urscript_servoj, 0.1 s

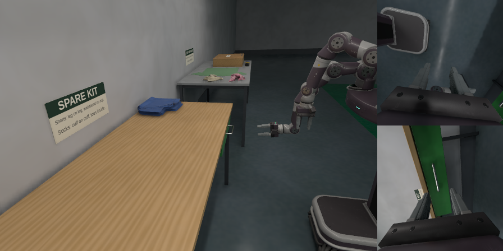R joints 1 89 36 50 0 -77 -91, 610 -197 717, 99 -1 -13, -13 -1 -99, 50. L joints -33 43 14 106 1 17 -58, 376 -15 833, 0 -1 -100, 100 0 0, 49. Torso joints 707. Base. Camera 691 1395 1401, 24 -89 -38, -97 -24 -5
servoj([0.0154, 1.5462, 0.6360, 0.8689, -0.0040, -1.3480, -1.5813]) # right
rq_move(120) # right
servoj([-0.5714, 0.7421, 0.2471, 1.8494, 0.0147, 0.2957, -1.0104]) # left
rq_move(122) # left
set_torso([0.707])
set_base([0.000, 0.000, 0.0000])

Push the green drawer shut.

halt
